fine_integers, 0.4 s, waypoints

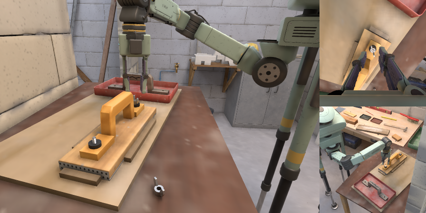R 587 354 1007, 0 1 -100, -77 -64 -1, 33. Base. Camera 266 811 1169, 42 -82 -38, -88 -47 2
58674,35435,100734,-28422,13234,22,3308,0,0,0

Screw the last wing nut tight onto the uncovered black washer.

56555,37883,104878,-30325,7911,60,3308,-17,7,0
